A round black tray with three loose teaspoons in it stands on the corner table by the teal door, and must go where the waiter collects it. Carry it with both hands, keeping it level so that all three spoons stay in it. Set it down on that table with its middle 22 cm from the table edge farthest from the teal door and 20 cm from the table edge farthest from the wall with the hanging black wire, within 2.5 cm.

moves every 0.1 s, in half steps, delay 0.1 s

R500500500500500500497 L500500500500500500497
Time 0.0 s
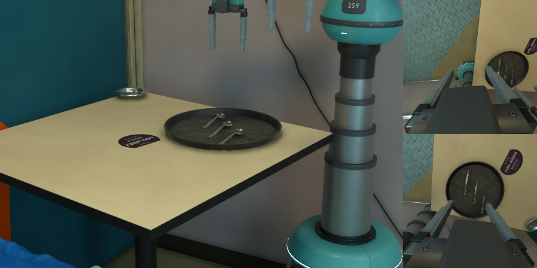C519 R518591708501600500412501548080e505540773 L553564641500600500412500547080e619516644

R499510504498502499500 L494512505499500504500
R497528512492502500493 L485530510497500510492
R494548521486504498500 L475552520493502517500
R492562527482506499494 L469570528491502524493
R488572532480510498500 L464584535490502528500
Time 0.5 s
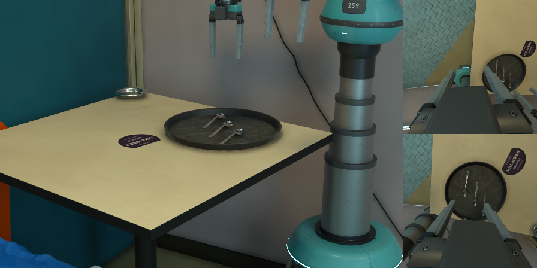C519 R517600712501600491414506551064e510532783 L548575645488599495413492549063e621521641

R483576535477510499493 L466590538490502528493
R479574535475510499500 L470592543488502528500e507542490
R477572537473512500493 L476590545488500528493e504540493
R470570539472512502500 L484588547488500528500
R465566540474512503493 L489588551486502527493
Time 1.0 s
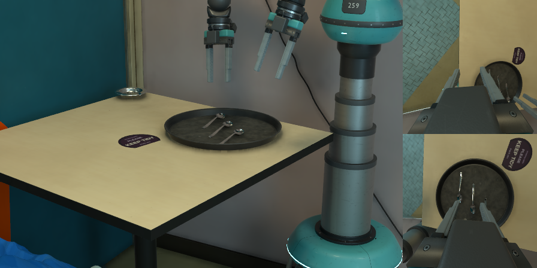C519 R511620722499595469420518557050e518521793 L541599656464592484417476551049e623533639

R460562542474514503500 L495586553486502525500
R455560545474514505493 L499584554487502523493
R452554548473514507500 L504580556487500523500
R448548547472514509495 L510578557487500523495e485582523
R443542550472514509500 L516576559485502521500e485582531
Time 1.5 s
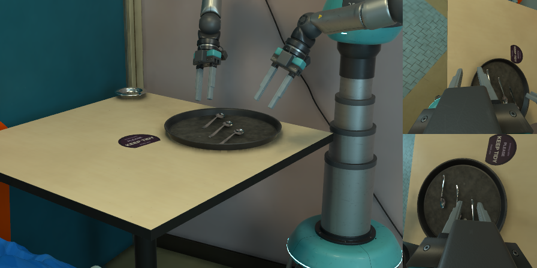C519 R501634734491586450425527561032e519523795 L541620670447581475424467556031e620549641

R439536551474516509500 L519574562486502519500e487586538
R438532553474516509500 L522570561487500517500e489584543
R440524547476514512500 L523562557487500515500e491576545
R450516542480510511500 L521550548490502512500e494560540
R462508528487508509500 L517536534493502508500e505550531
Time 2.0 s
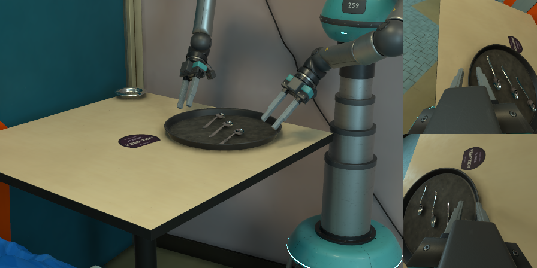C519 R484643749475570433430535562031e514535790 L548640687434568467430463562030e617574653

R478502517492504506500 L511520520496500505500e511536520
R492500506
hold
R500500500 L499500498
hold
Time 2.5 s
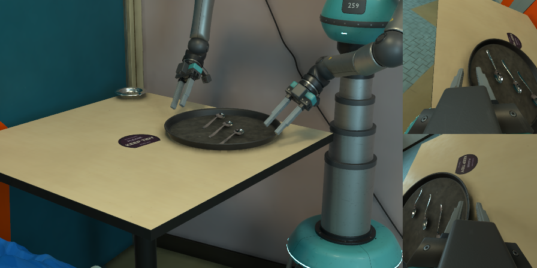C519 R481643752472567431430536562031e513537789 L549643690433566466431462562030e618578656

R499506496 L496506499
R498514487 L493516496
R501524484 L487526500
R506534487 L488534505e510530522
R509534492 L489532509e514534523
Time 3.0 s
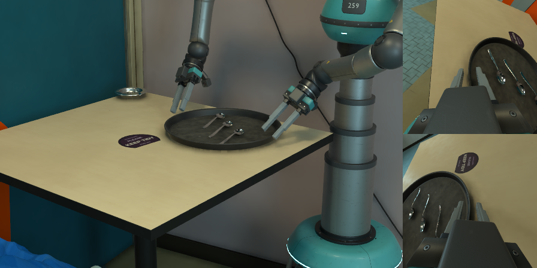C519 R482648749472567431430536562031e511542785 L547648690433566466431462562030e619582658

R508526494500502500500 L494526507e505522518
R506516495 L494516505
hold
R502510499501500496470 L499504502500500500470
hold
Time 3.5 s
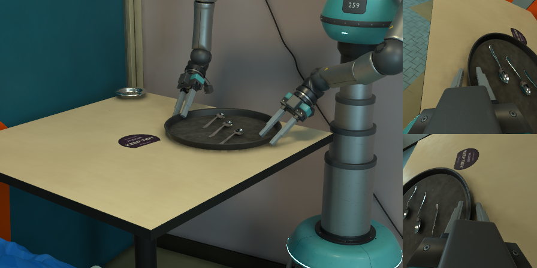C519 R482650748471566431431535563030e510545783 L546651691433565465431463562030e619585661

hold
hold
R503502497501498498500
hold
hold
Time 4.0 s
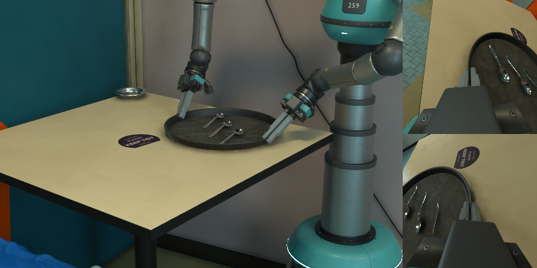C519 R483651748473566430431537562005e510545783 L546652691432565466432462562004e620585661

R502502501
hold
hold
R500494500 L500492500
R500486500 L499482498
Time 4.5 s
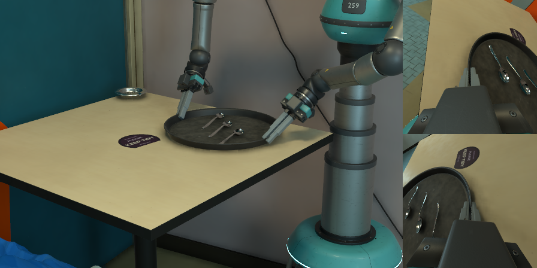C519 R483651748473566430431537562004e510545783 L546652691432565466432461562004e620585660

R495472494 L495470494
R493462489 L493462489
R481460473501498504500 L485460475e489474482
R471466456501496504500 L477466460496496499500e489470480
R460476438 L468478445497496497500e491470481
